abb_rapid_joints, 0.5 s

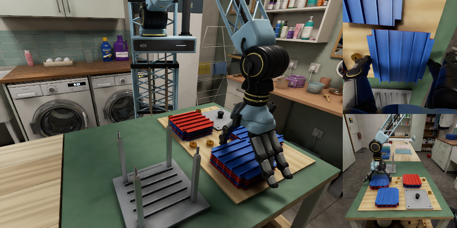R joints -17 61 6 81 -8 38 2, 786 274 56, 0 0 -100, 91 41 0, 146, tips 0 -86 176, 30 119 162, 0 83 179, -30 119 162. Torso joints 702. Base. Camera 1213 17 413, -89 7 -44, 7 100 1
MoveAbsJ [-16.8,60.9,5.9,81.1,-8.1,38.4,2.1], vmax, fine, tool0;
g_MoveTo 145.9;
Set_thumb [0.0,-86.4,176.2];
Set_index [30.3,119.4,161.7];
Set_middle [0.0,82.8,178.7];
Set_ring [-30.3,119.5,161.6];
Set_torso [702.2];
Set_base [0.0,0.0,0.0];

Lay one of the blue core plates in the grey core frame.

MoveAbsJ [-16.6,56.5,6.2,82.5,-7.6,41.2,2.2], vmax, fine, tool0;
g_MoveTo 129.3;
Set_thumb [0.0,-72.6,179.4];
Set_index [30.3,104.0,172.2];
Set_middle [0.0,62.7,182.0];
Set_ring [-30.3,109.1,169.1];
Set_base [0.1,0.0,0.0];
